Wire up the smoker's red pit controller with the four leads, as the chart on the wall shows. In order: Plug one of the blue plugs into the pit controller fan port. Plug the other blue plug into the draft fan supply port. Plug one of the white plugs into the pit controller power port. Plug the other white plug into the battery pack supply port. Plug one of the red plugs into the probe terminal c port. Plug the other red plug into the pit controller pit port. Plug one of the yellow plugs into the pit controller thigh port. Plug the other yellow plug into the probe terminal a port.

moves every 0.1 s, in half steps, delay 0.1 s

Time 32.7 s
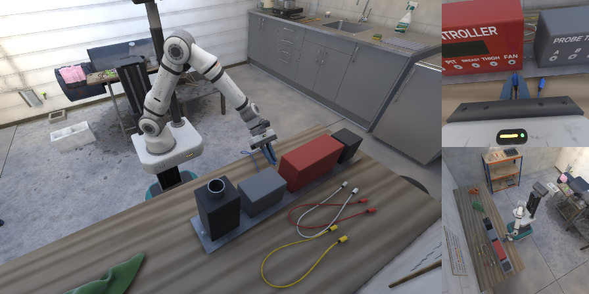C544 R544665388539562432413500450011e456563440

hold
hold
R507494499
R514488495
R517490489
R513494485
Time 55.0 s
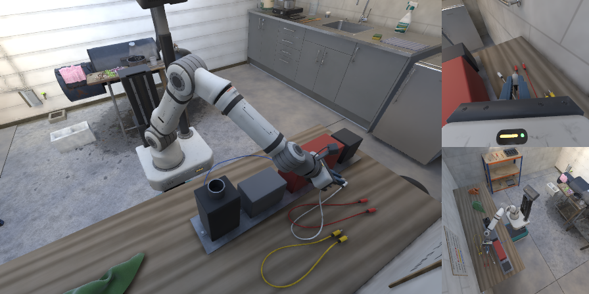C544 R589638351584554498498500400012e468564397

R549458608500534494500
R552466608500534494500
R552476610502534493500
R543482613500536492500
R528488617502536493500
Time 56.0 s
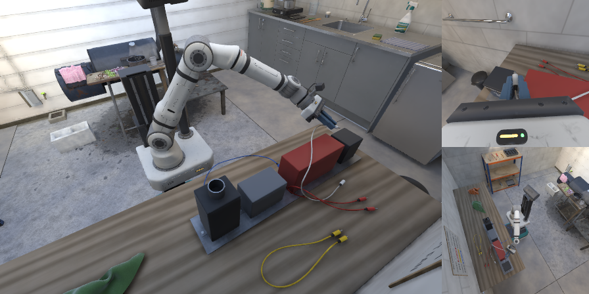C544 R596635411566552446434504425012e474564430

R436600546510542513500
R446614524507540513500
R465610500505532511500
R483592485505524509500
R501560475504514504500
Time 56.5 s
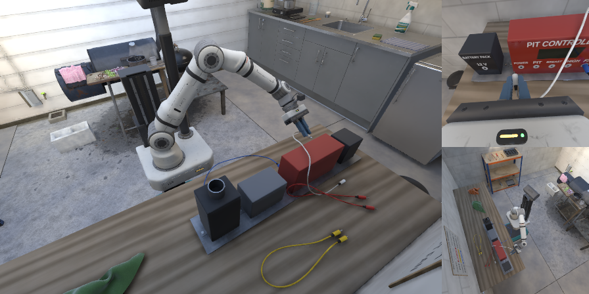C544 R585658417543560433415501447012e485573438

R511534473
R509514483
R503504492
R501498499
hold
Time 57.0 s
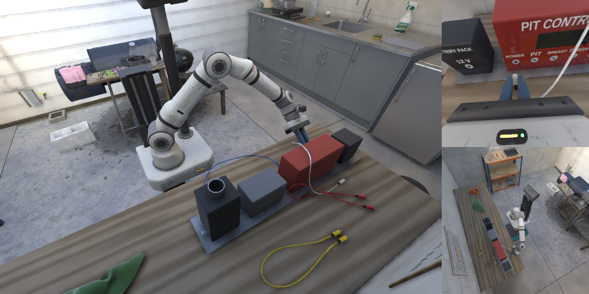C544 R586665413539562432413500450012e488576437

hold
hold
R497494494
R497490489499498501500
R500492483
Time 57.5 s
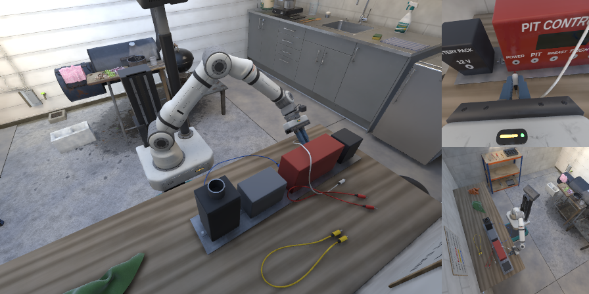C544 R586664412539562432413500450012e488575436

R506498483500498500500
R509500483
R508500485
R509500486
R509500486
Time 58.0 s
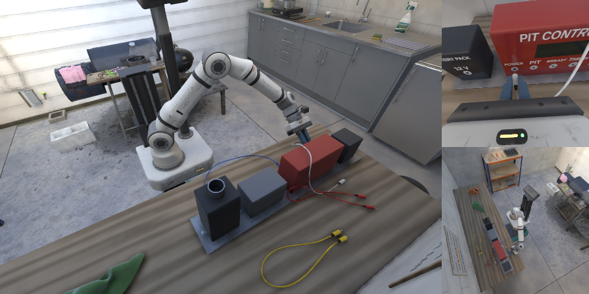C544 R588664408540562432414500449012e488575434

R509498486
R509498486
R510498485
R509498483
hold
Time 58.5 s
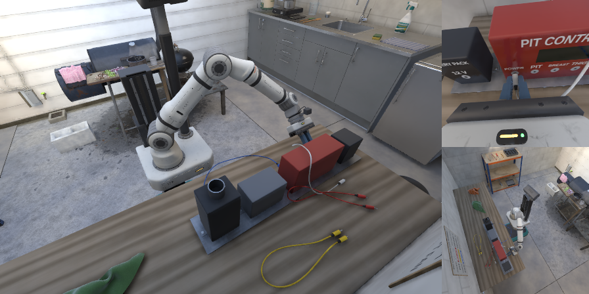C544 R589664406539562433414500449012e489576433

hold
hold
hold
R506498489
R507498487
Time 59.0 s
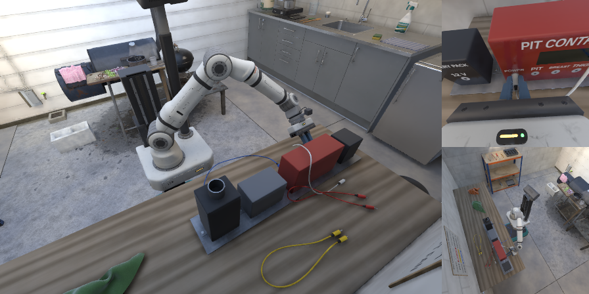C544 R589664405540562433414500449012e489576433

hold
hold
R504498493
R501498499
R499498501
R497498503
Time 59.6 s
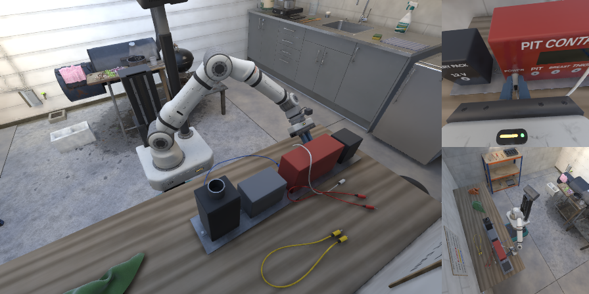C544 R589664405540562432414500449012e489576433

hold
hold
R498498504500500500520
hold
hold
R497498503
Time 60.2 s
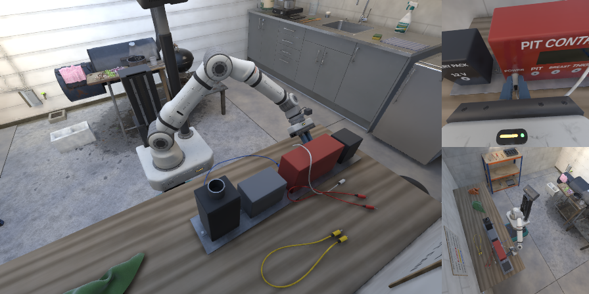C544 R589664406540562432414500449023e489576433

hold
hold
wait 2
R497482506
R493460513
R485432522499492499500
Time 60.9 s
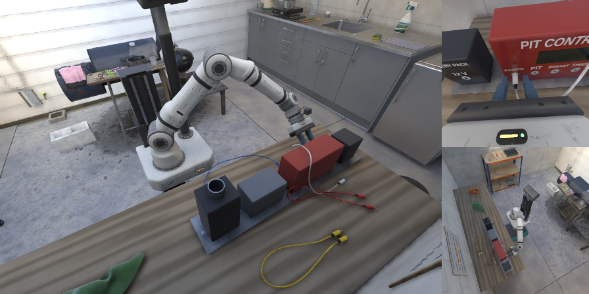C544 R589661406540562432414500449032e487574433

R484414526496482496500
R488404519495466494500
R496408507495454491500
R503424489493446490500
R511440476493444490500
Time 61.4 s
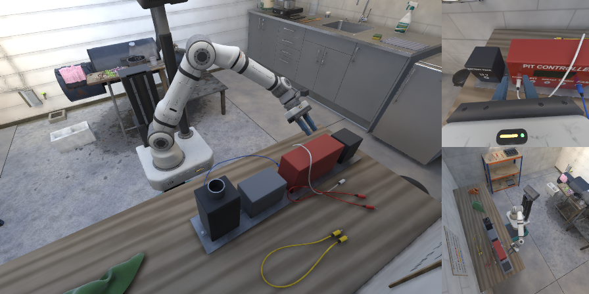C544 R586640410560557443430502428032e469561429

R521460461495444494500
R530474447496444498500
R537486437499442501500
R540490432500442503500
R540496429500442503500
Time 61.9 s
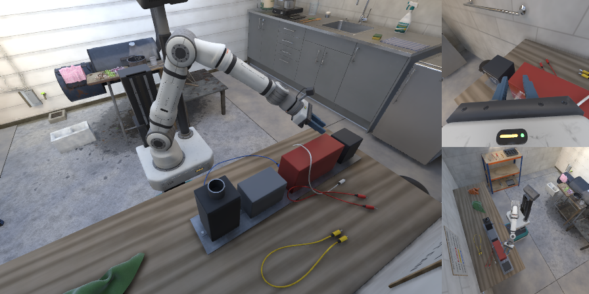C544 R594631396583553483479500402032e463558417

R540502429499444501500
R539506428499444501500
R536510427497444503500
R533522430497444506500
R530534436498444507500
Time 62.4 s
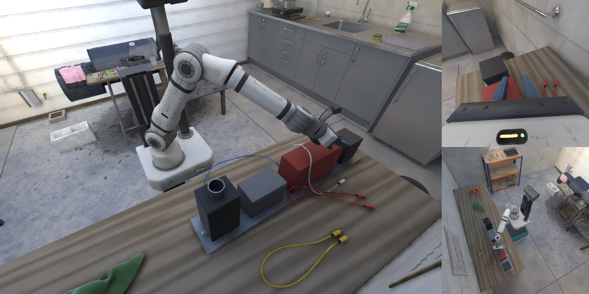C544 R604634377580556523529498404032e476569399

R524556444498444507500
R516574452498446507500
R506586472498450507500
R500584489500458506500
R496568501500468503500
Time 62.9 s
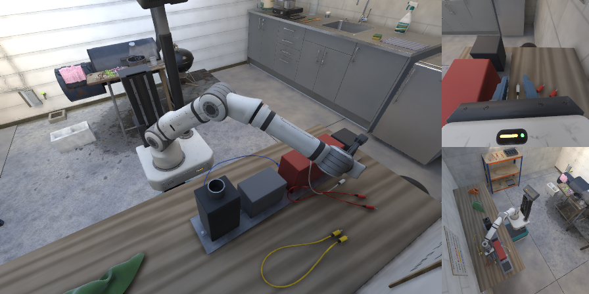C544 R607652367558561554568500427032e494594381

R494548505499478501500
R496524504499488501500
hold
hold
hold
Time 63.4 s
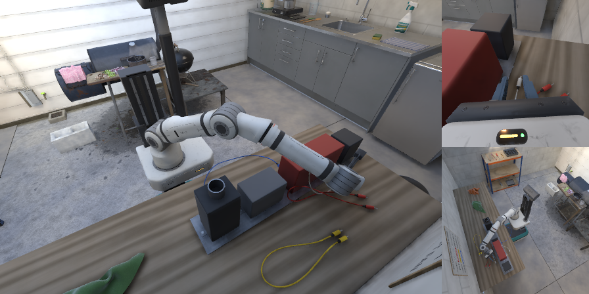C544 R606659368551562560576500435032e498600378

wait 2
R508516506
R515532510
R524550513500502500500
R526554513
R518550510
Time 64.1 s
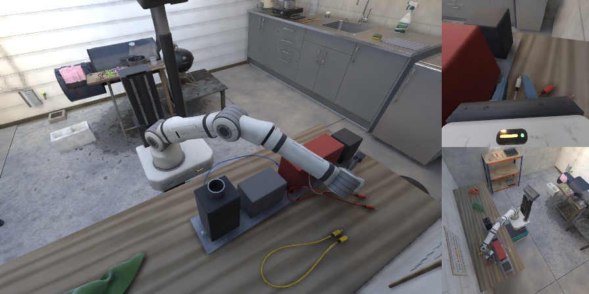C544 R610666370552562559575500434032e501606379

R507542504
R500528500
R499522501
R500516500
R500512500
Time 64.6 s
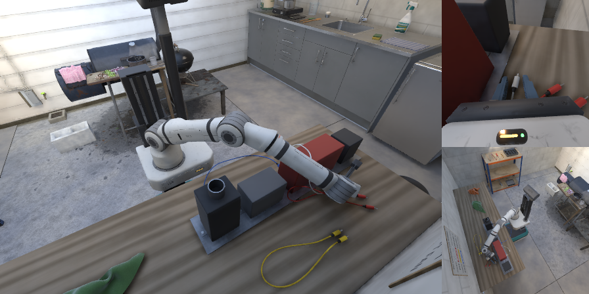C544 R611675371552562559575500434032e503610378

hold
hold
R499504499
R497502497500500500468
R497500497
hold
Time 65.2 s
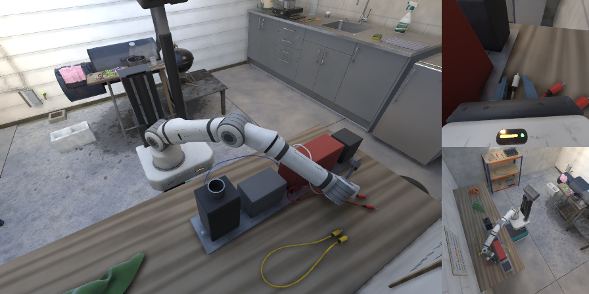C544 R611675371552561559575500434018e503610378

hold
hold
hold
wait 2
R499478501
R500452500
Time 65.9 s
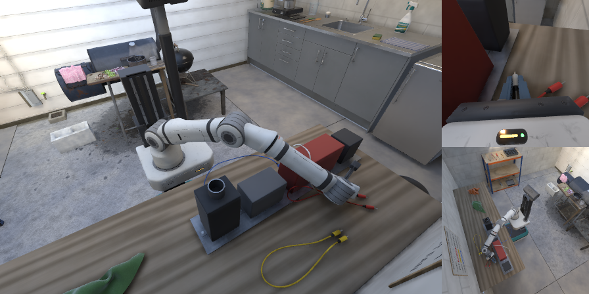C544 R611675370552561559575500434012e503609378

R495414494500506500500
R488394490501512499500
R472378488502520496500
R459378492503528494500
R445382503502536493500
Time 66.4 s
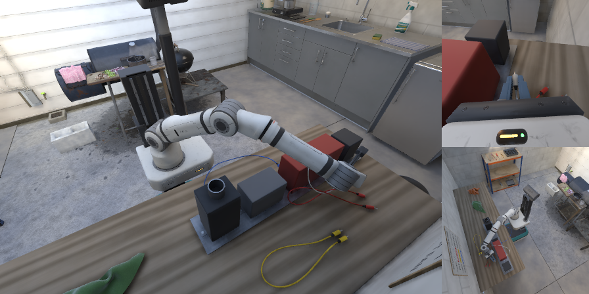C544 R607651368559560554567499426012e492589382

R433390514503540492500
R427396522503542492500
R426398526503542492500
R424400530503544489500
R423404535505546487500
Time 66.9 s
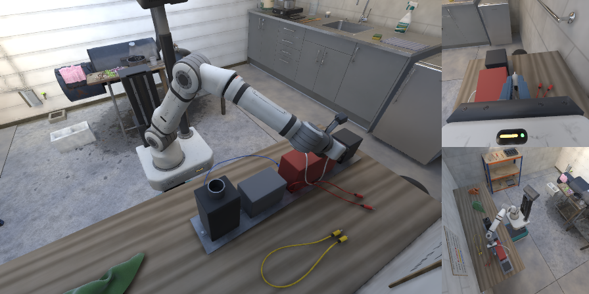C544 R588621374582552526532497405012e462560400

R429412542505552487500
R443430554505556487500
R478484570504554496500
R513540581506552503500
R542574582504546504500
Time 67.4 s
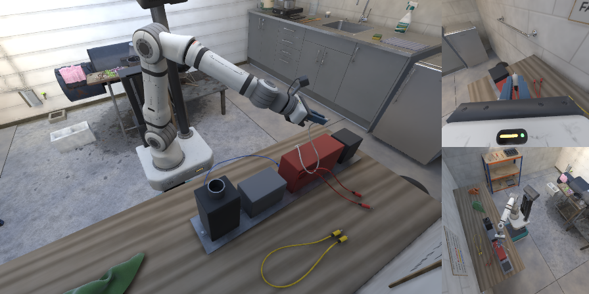C544 R577609387589545491490500400012e442551417

R547582579503540506500
R547580576503536506500
R549582578504538507500
R549580581505538506500
R546576581504540507500
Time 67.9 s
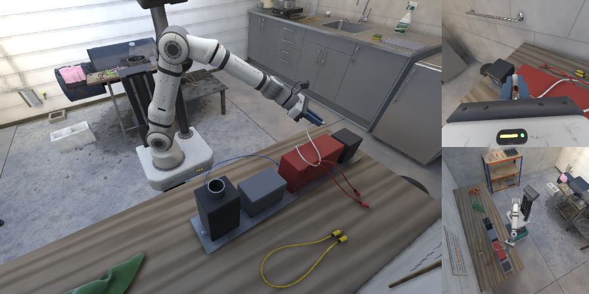C544 R590630407577551462455502411012e464558426

R546578578504542507500
R544582579505544509500
R543584578505546509500
R542584571505544509500
R542582548505538506500
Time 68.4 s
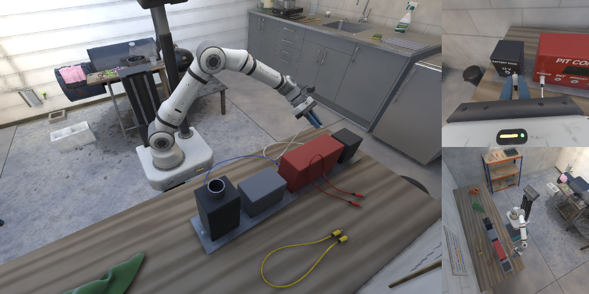C544 R601651428553558439424501435012e491580443

R539572521504530504500
R530550494503516503500
R520528481
R509510483
hold
